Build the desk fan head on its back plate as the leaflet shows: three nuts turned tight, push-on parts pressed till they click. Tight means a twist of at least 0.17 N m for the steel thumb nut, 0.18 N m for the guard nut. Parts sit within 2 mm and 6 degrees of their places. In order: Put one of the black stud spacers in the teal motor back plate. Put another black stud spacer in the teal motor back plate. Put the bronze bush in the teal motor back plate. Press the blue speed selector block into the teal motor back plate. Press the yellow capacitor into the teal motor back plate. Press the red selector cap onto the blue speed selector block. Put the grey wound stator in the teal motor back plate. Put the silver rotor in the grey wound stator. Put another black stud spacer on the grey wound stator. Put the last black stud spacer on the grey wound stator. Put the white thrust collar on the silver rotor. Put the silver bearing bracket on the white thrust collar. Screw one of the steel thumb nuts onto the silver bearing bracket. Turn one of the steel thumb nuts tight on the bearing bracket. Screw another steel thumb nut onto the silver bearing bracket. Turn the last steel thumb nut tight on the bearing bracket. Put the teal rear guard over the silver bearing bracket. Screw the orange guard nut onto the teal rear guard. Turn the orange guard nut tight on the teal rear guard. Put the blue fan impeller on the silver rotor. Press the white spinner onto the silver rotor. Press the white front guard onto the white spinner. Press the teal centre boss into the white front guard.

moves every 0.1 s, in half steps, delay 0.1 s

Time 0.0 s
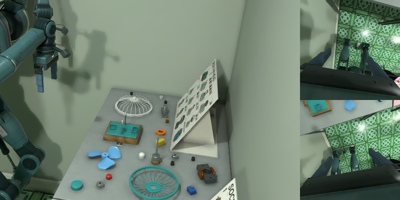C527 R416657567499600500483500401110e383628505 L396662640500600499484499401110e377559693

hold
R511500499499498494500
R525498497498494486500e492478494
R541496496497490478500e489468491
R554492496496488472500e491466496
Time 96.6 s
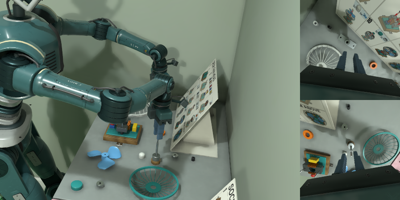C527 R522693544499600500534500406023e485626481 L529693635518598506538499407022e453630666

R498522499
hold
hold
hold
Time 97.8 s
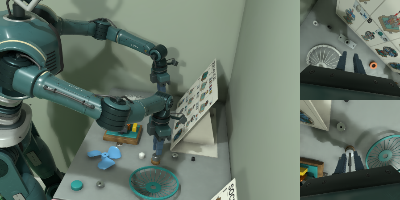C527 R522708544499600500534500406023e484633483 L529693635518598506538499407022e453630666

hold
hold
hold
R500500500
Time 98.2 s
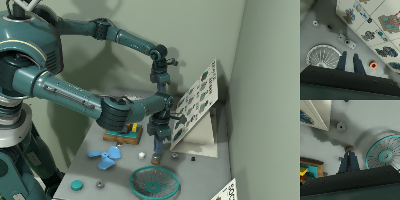C527 R522708544499600500534500406007e484633483 L529693635518598506538499407022e453630666

hold
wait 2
R500480500
R496462505
R483450522
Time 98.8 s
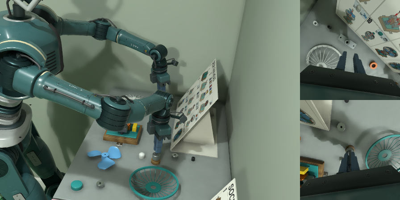C527 R522705544499600500534500406007e484633483 L529693635518598506538499407022e453630666

R465450546
R450454565500498500500
R444460573
R442464576499498502500
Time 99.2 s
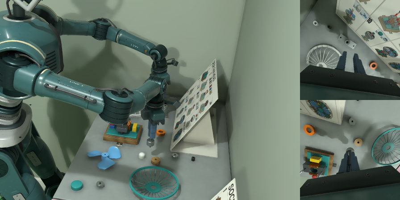C527 R515696554500600500535500406007e486629485 L529693635518598506538499407022e453630666

R440464578
R440464578500498500500
R440464578502498501500
R440466578502496501500
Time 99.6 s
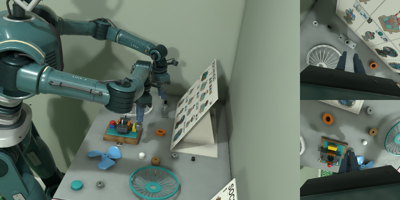C527 R502688570499600499536499407007e488626497 L529693635518598506538499407022e453630666

R442472576
R446504570
R455536559
R472554537
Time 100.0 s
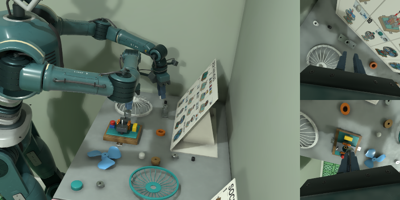C527 R491686586499600499537500407007e488625510 L529693635518598506538499407022e453630666

R489550514
R499532502
hold
R500500500
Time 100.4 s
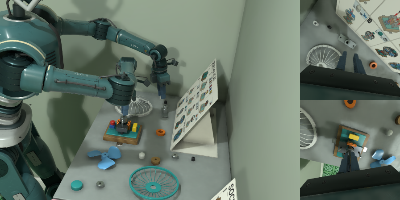C527 R488695589499600500537500407007e486630515 L529693635518598506538499407022e453630666

hold
R500500500
R500504500
R500508500
R500510500498498499500
R501512498
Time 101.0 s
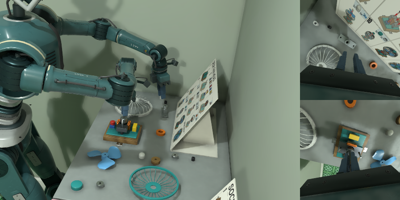C527 R488696589499600499537500407007e486631516 L529693635518598506538499407022e453630666

R500512500
R500510500
R500510500
R500510500
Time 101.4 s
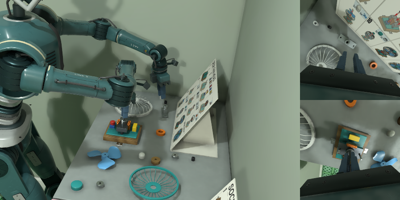C527 R488698589499600499538499407007e486632516 L529693635518598506538499407022e453630666

R500508500
hold
hold
hold
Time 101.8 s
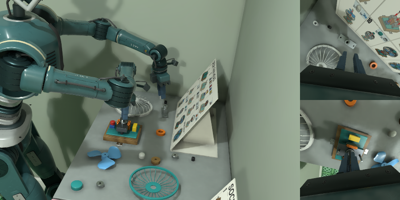C527 R488700589499600499538499408007e486633516 L529693635518598506538499407022e453630666

R500502500
R500506500503502500500
R500508500
R500506500
hold
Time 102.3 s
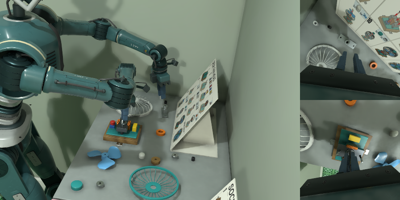C527 R488701589500600500537500407007e485633515 L529693635518598506538499407022e453630666

hold
R500500500
hold
R500500500500500500514 L501502506500500500507
R500500500500500500508 L507510528502500497500
L513520553503502492500
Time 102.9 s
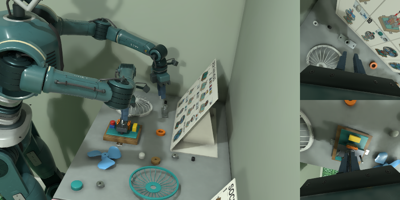C527 R488702589500600500537500407012e485633516 L529693635518598506538499407024e453630666

L519528577503502490500
L525534595503502490500
L528538602504502488500
R500496500 L525540595506504489500
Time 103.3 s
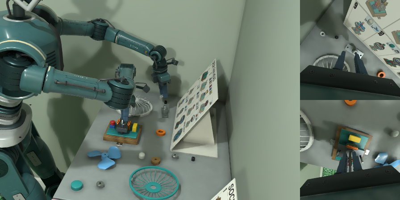C527 R488702589500600500537500407015e485633516 L534698650524597508537499407029e450632668

R500472500 L518540575504504491500
R500442500 L514536548502502494500
R500416500 L506522522501500496500
R501402496
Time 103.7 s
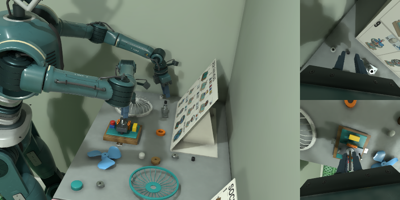C527 R488693589500600500537500407015e487628515 L538707667530595510535499406029e449636668

R505402481
R512416461501500498500 L500500500
R521456433502500494500
R528498411502500494500
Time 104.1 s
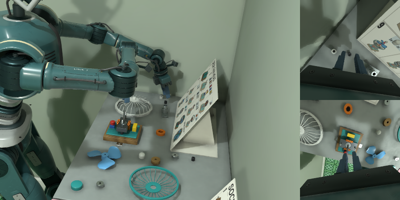C527 R490675583501600501537501407015e489619506 L538707667531595510535499406029e449636668

R531526403502500494500 L501500498
R531538403502500494500
R530542405500500493500
R530540405502500491500
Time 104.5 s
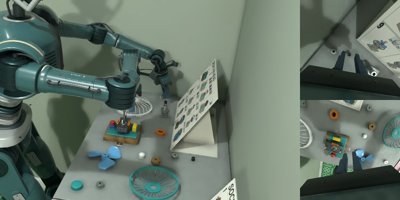C527 R496680563506600503537500407015e487622485 L538707667531595510535499406029e449636668

R530540405503500492500
R530540405502500494500
R530540405502500494500
R528540408500500493500
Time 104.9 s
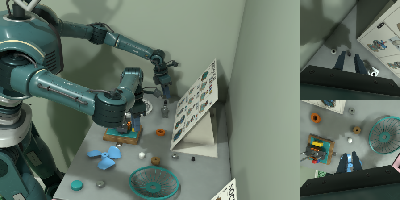C527 R502687546511599505537501407015e482624470 L538707667531595510535499406029e449636668

R523532424502500494500
R516522447501500496500
R509512472
hold
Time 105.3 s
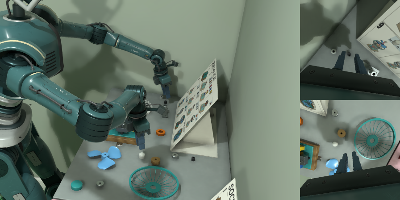C527 R506694530515599506537500407015e474626457 L538707667531595510535499406029e449636668

hold
hold
L500520500
L501538498
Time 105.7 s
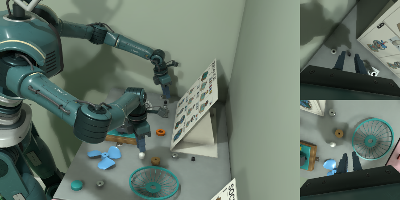C527 R507695528515599506537500407015e473626456 L538708667531595510535499406029e449636668

L501546498
L500538500
L498522499
L500508500
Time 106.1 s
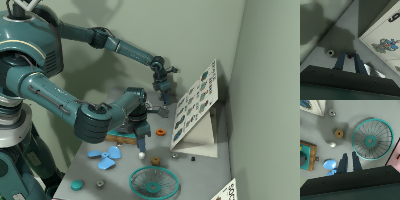C527 R507695528515599506537500407015e473626456 L538716667531595510535499406029e451640665

hold
L500500500500500500471
hold
hold
hold
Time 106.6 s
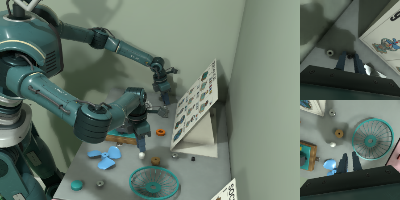C527 R507695528515599506537500407015e473626456 L539716667531595510535499406016e451640665

hold
hold
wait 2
L500492500
L498484496
